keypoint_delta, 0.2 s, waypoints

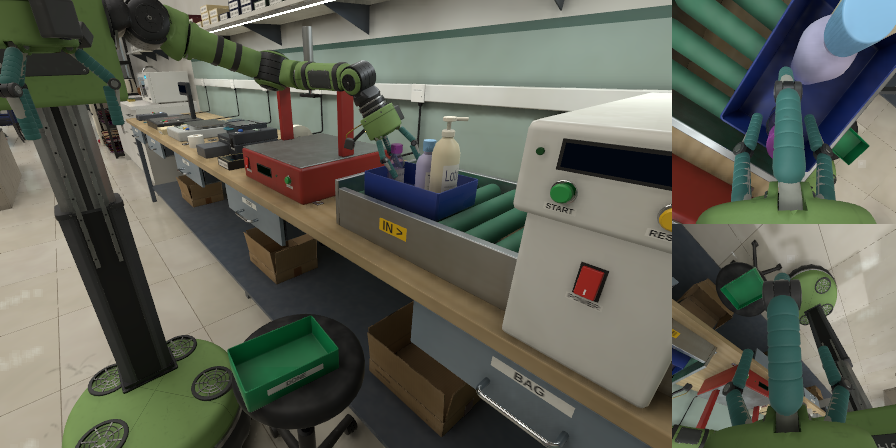R -335 63 430, 0 100 0, -79 0 -61, 102. L 157 226 807, 47 87 -16, 13 -25 -96, 66. Camera 1205, -1 42 91, 100 3 0

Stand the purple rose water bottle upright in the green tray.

R500500500 L500500500495508532504492468
